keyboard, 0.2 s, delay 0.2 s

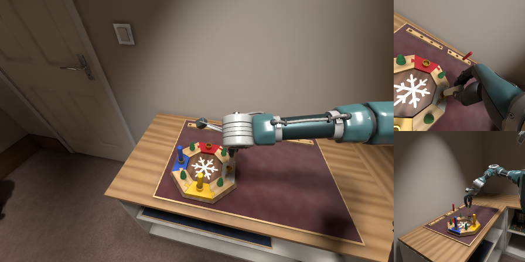R 131 442 349, 2 100 -1, 46 0 89, 11, tips 15 32 124, 24 57 125, 6 60 126, -10 42 56, -22 42 51. Base. Camera 607, 0 70 72, 100 0 0

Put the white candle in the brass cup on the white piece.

> x11
